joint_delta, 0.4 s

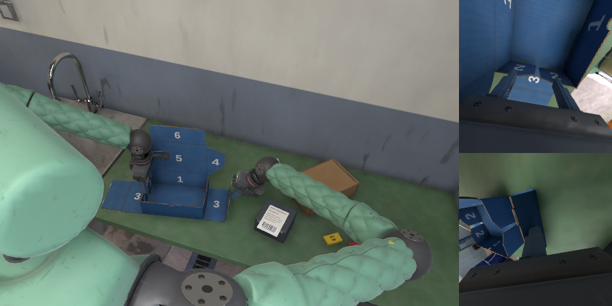R joints 63 49 -88 101 94 -53 33, 715 -152 65, -4 53 -85, 16 -83 -53, 0. L joints 88 44 -117 112 76 -64 -8, 659 178 88, 0 0 -100, -98 -18 0, 71. Torso joints 865. Base. Camera -113 -320 1111, 70 16 -70, 27 -96 4

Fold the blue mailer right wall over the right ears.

R482475490461499486485500 L493498497494500504498501 T499 B500500500
